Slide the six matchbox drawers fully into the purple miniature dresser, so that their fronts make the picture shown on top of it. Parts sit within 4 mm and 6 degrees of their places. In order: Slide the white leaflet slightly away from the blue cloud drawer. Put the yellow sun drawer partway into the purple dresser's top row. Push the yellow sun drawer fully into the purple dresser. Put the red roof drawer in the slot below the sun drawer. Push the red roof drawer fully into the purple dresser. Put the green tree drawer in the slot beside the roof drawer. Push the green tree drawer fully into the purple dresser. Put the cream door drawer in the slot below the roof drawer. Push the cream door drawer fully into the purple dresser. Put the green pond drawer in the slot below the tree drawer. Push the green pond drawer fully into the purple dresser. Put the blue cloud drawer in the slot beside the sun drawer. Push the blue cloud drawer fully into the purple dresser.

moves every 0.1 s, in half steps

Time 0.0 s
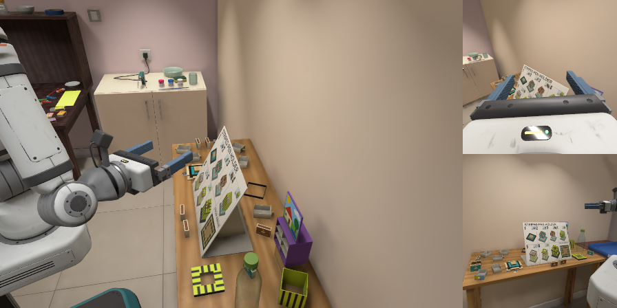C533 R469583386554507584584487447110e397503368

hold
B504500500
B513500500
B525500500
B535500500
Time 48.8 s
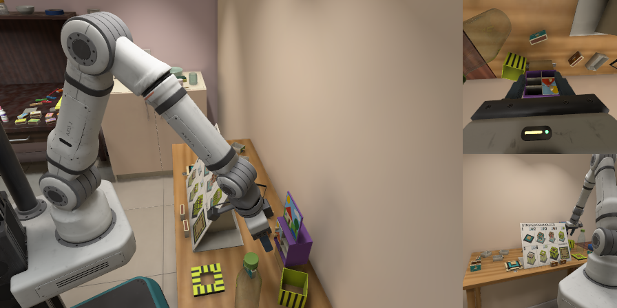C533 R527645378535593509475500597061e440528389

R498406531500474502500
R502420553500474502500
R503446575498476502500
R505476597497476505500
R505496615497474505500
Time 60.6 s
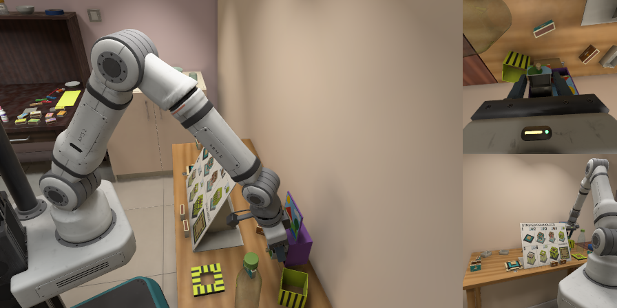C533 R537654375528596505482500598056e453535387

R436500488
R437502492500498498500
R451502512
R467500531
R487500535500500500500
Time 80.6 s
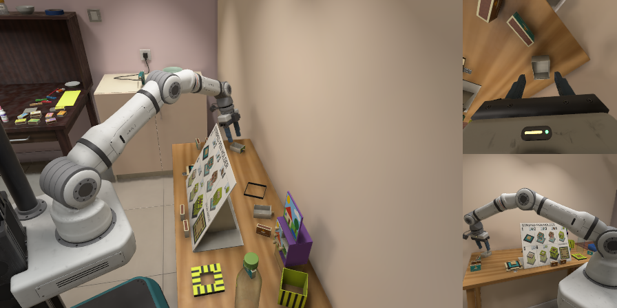C533 R511666542528594481555500584060e448582478

R501502504
hold
hold
R500500500
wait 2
R502508498
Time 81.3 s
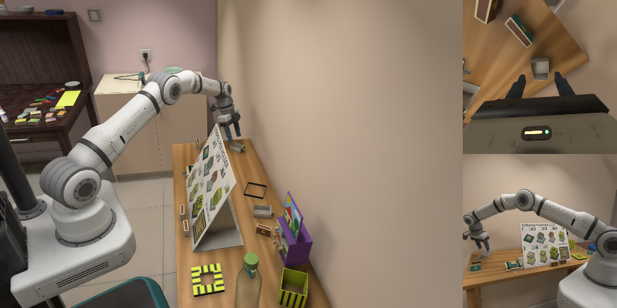C533 R512666542529594481555500584060e448583478

R505518495
R511532492500502500500
R515540491
R515540491500502500500
R513532493
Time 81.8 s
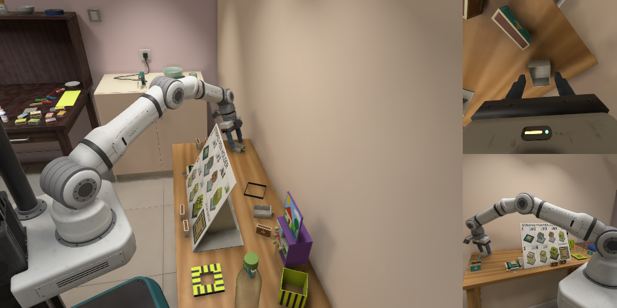C533 R515674540528594481556500583060e450587479

R507520496500502500500
R504510497
hold
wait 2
R498498500500500500480
hold
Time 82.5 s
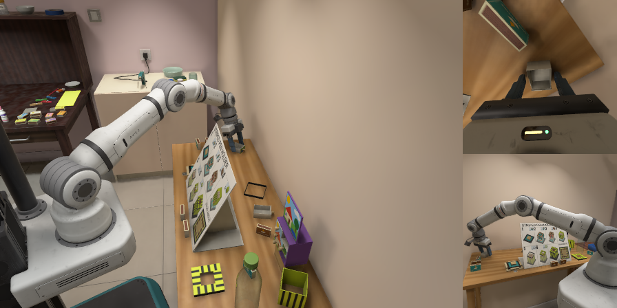C533 R516677540528594480556500583060e451589479

R500500500
hold
hold
hold
R500494500
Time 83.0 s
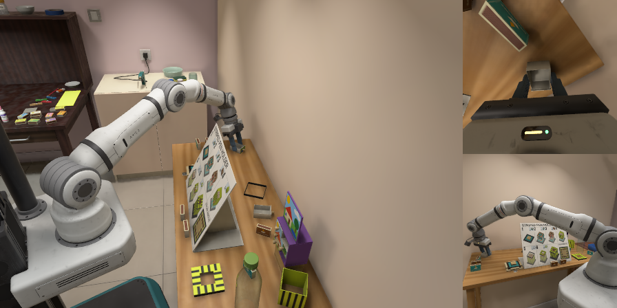C533 R516677540528594480556500583042e451590479

R500484498
R500478492502504500500
R500478482500508500500
R501484465500514500500
R502494447500522500500
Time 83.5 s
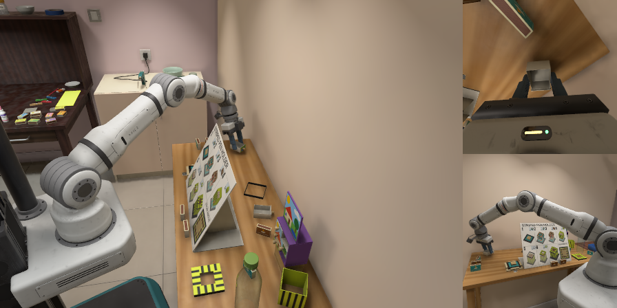C533 R516673534527594479563500578042e451584477

R504498428500530500500
R504498418498534500500
R503498422498532500500
R501500434500526500500
R500506451500520500500
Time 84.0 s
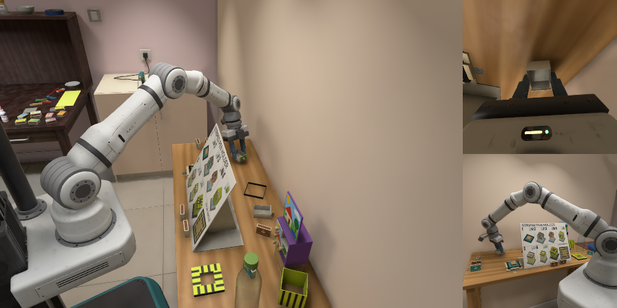C533 R516673515520594472582500558042e454573469

R502516471500512500500
R501522485498506500500
R499520494
R500512498
hold
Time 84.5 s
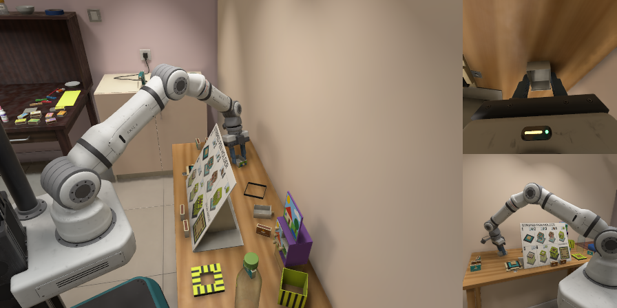C533 R516677512518594471584500554042e456574468

hold
R500500500500500500511
hold
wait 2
R500496500500500500508
R500486500
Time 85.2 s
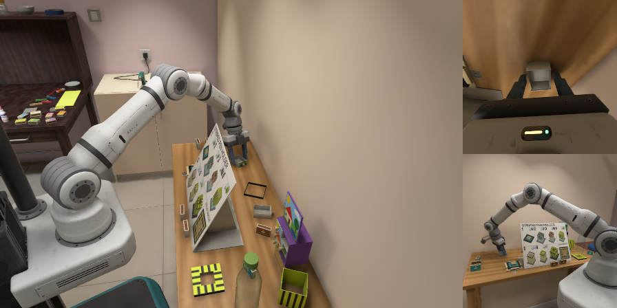C533 R517677512518594471584500554061e456574468

R500474500
R500456500500498500500
R500446500500494500500
R500458500500484500500
R500478498500472500500
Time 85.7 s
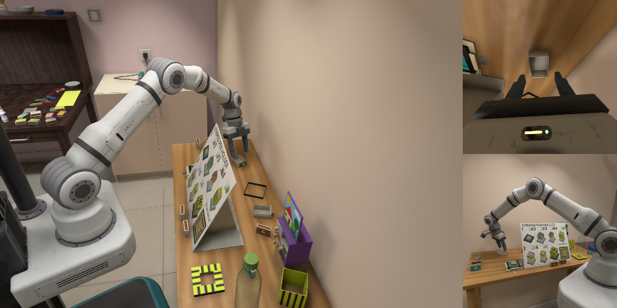C533 R517667512520594472581500559061e453568466

R502490498502458500500
R501496496502444500500
R503498495500432500500
R503500495500424500500
R503498495500422500500
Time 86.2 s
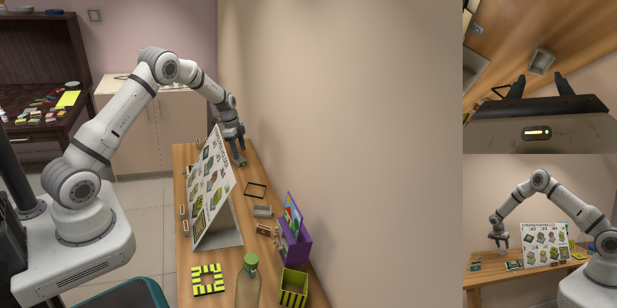C533 R517666511532594487537500593061e450559460

R501498496502422500500
R502498498502424500500
R503498495500426500500
R503498495500430500500
R504500497500436500500
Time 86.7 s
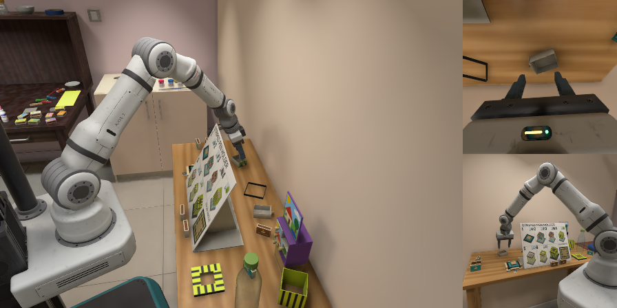C533 R518666510532594511468500595061e450552452

R502500498500444498500
R502498498500448498500
R501498496500450500500
R504500497500450500500
R504500497500450500500
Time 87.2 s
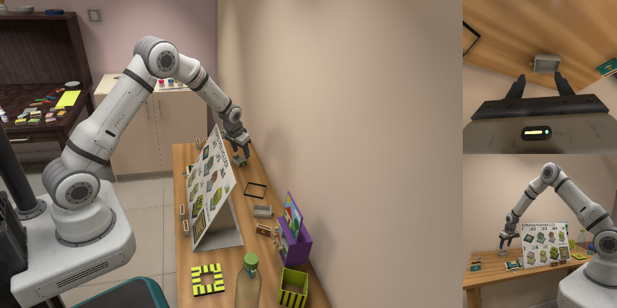C533 R518666509524594525427500568061e453550448

R502500498500448500500
R501500496500444500500
R502500498500438500500
R502498498500432500500
R502500498500426500500
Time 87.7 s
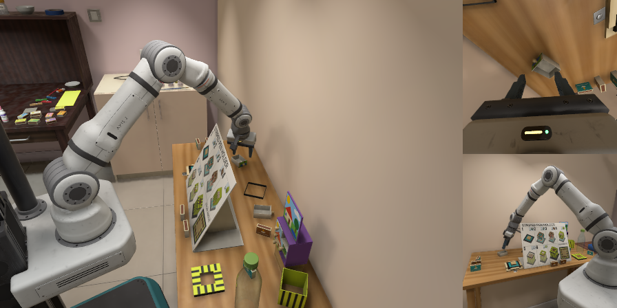C533 R519666508507594533402500520061e458553445

R503500495500422500500
R503500495500424500500
R501500496502436500500
R500500498502448500500
R500498498500462500500
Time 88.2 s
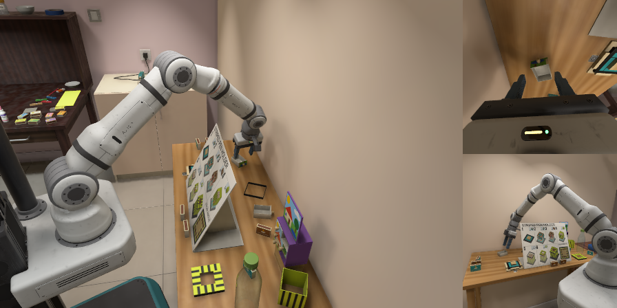C533 R519666507487594532407500462061e465559445

R500500498500476500500
R500500500500488500500
R500500500500494500500
R500500500500496500500
hold
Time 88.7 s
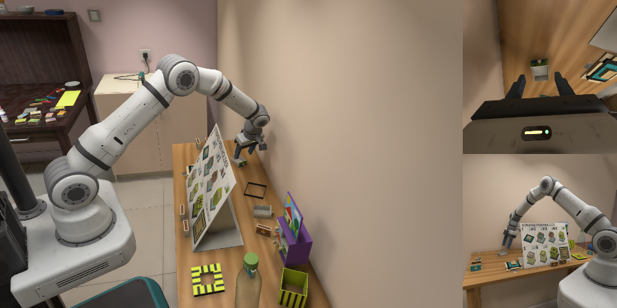C533 R519666507482594529415500447061e466561446

hold
R498506502500498500500
R495516505
R492532510500498498500
R488544513500496498500
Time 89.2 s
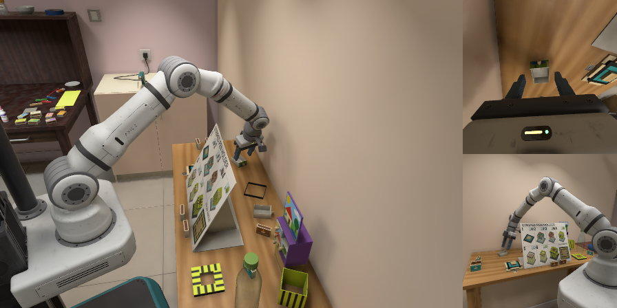C533 R518670508482594529416500446061e467563447

R488542513
R492532510500498500500
R495518507
R499510504
hold
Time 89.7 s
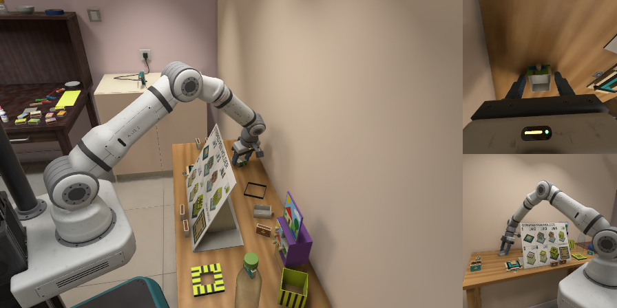C533 R517677511481594528417500444061e468568450

hold
hold
hold
R500500498500498500480
hold
hold
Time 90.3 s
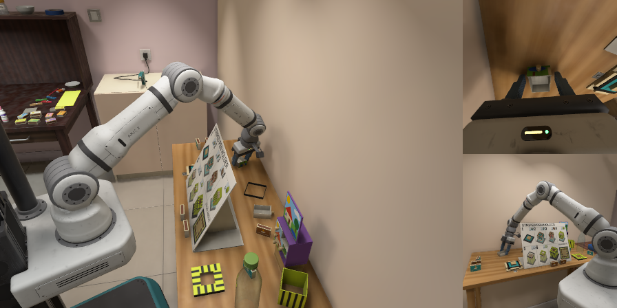C533 R517677511481594528418500443061e468568450

hold
hold
hold
hold
R498498500500500500497
hold
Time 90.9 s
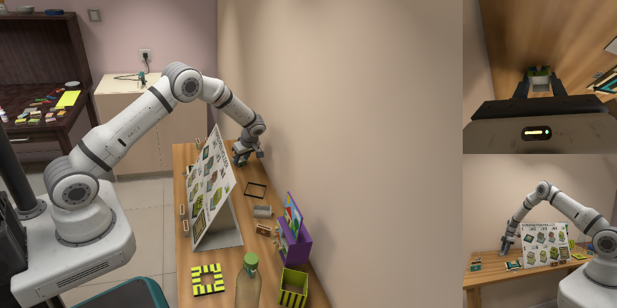C533 R517677511481594528418500443042e468568450

hold
R500498500
R500486500
R500470500
R501450496500502500500
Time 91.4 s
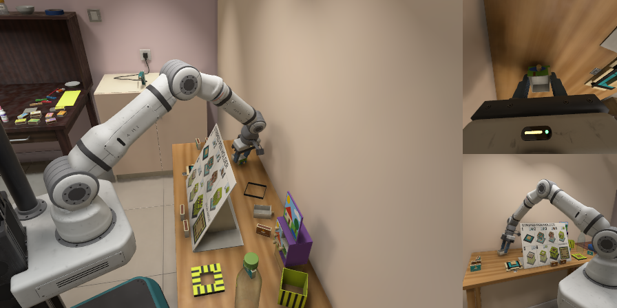C533 R516673511481594528418500443041e467566450

R502436487500506500500
R505440466498512500500
R511452441498518500500
R513460414498526498500
R516460395496534499500
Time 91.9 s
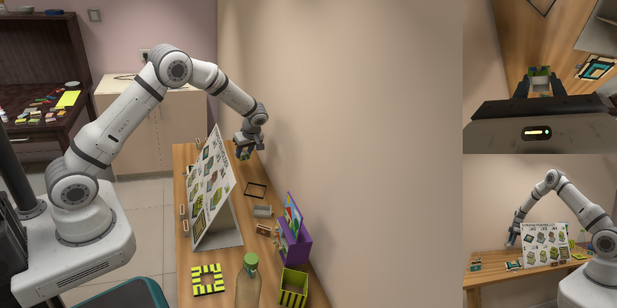C533 R519659495487595530409500458041e462553440

R518458384496538499500
R519460382496540499500
R519458380496542499500
R519458380494542499500
R521458382494542501500
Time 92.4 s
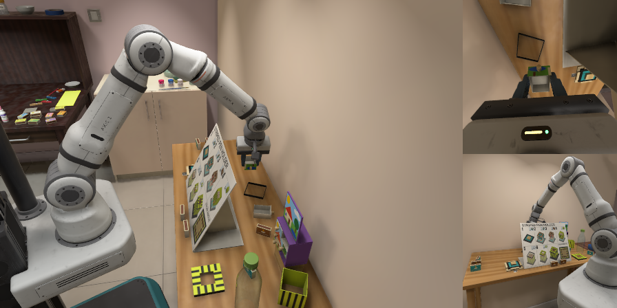C533 R524648463499596529400500496041e455539421

R522456384494544501500
R520454386494546501500
R519454390494548501500
R515458393494550501500
R509460392494552501500
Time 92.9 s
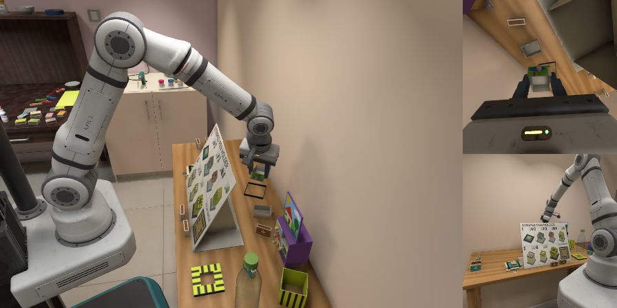C533 R528636433510597523409500541041e446531408

R502462387496554501500
R496468380496554503500
R492470377498552502500
R489474376498548500500
R487474376498546500500
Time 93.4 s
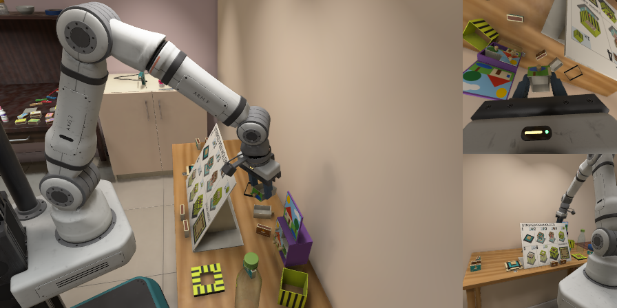C533 R526628400518597514438500579041e436526397

R487482382498546500500
R488504400498540500500
R492528418498534500500
R496558442498528502500
R498582460498522502500
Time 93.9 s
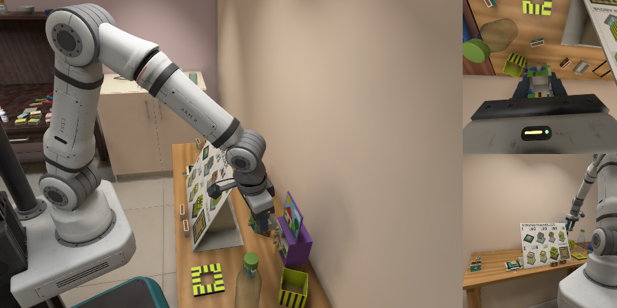C533 R523633378521597508466500594041e435526391

R498596472498518502500
R500596480499514504500
R505586485497512507500
R510572490498510511500
R518546496497508517500
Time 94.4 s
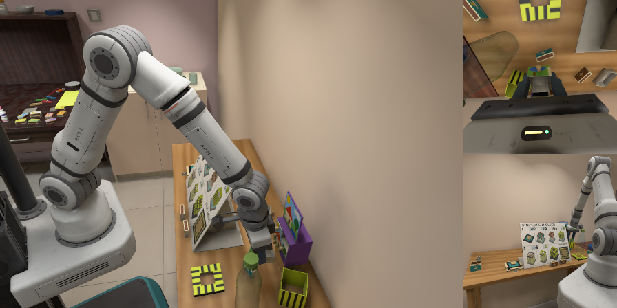C533 R525658373514599504479499598041e451534386

R523522502496504519500
R519508502495500515500
R511502502498500509500
hold
hold
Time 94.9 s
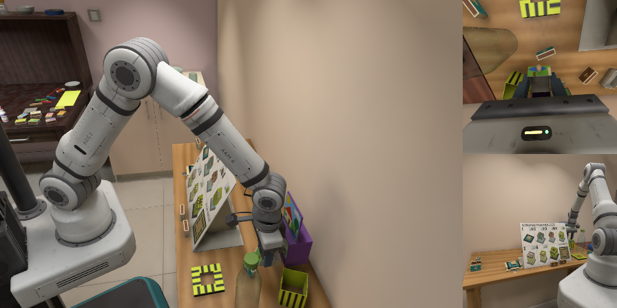C533 R528660373505600501480500598041e458539387

hold
R507498503500498502500
R513496504
R515494503
R515494503
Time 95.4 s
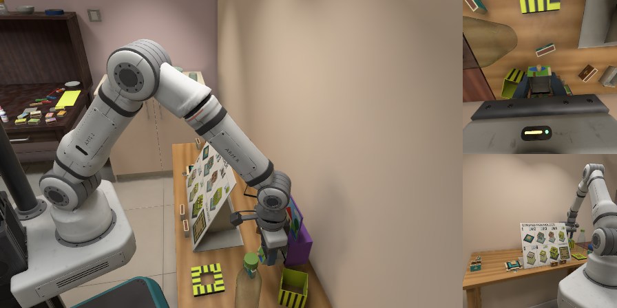C533 R531659374504600502480499598041e460540387

R509494502500500490500
R506494501502500479500
R506496501506500470500
R506502501508500468500
R509506502506500468500
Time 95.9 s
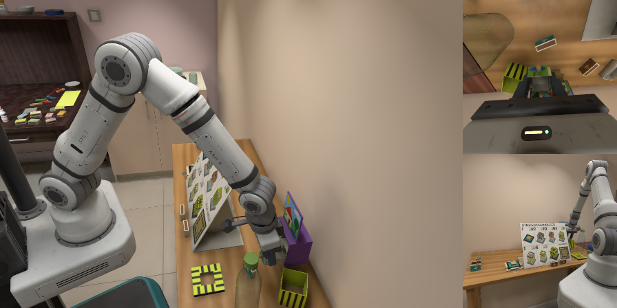C533 R532659374525597506479500598041e455537386

R513508502505500475500
R510506500503500485500
R508502500501500494500
hold
hold
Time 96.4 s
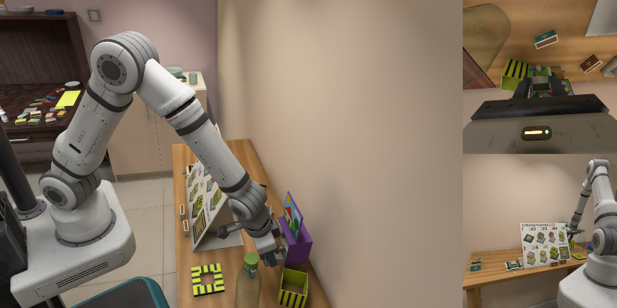C533 R533660374533594507479500598041e454536385

R509500502501500494500
R513502504502500489500
R517500503
R521500504
R519498504
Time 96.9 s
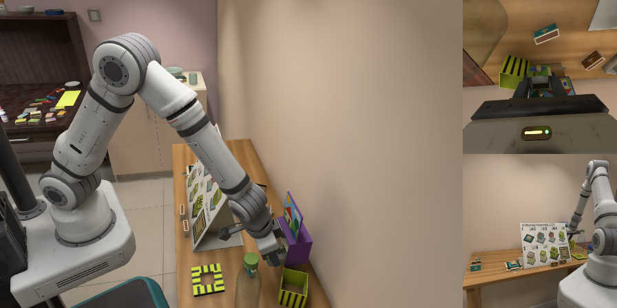C533 R536661375537593508479500598041e455537385

R515498503500500498515
hold
hold
hold
hold
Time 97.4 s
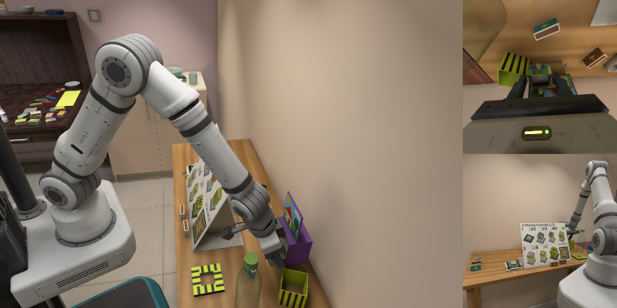C533 R537661375538592508479500598056e456537385

hold
R479502496500500508500
R455502491497502517500
R447502490495504517500
R446504496497504515500
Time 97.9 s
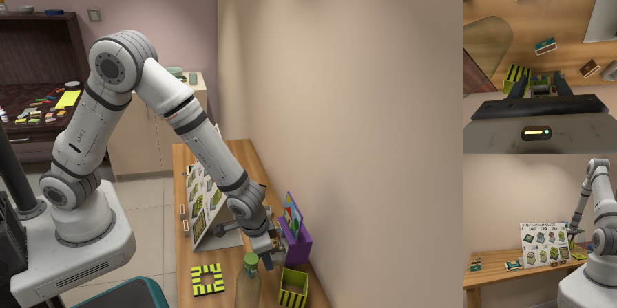C533 R528661374528596505481500598056e453536386

R452502514
R459500529500500500500
R480498533501500494500
R502500528503500493500
R526502519501500496500
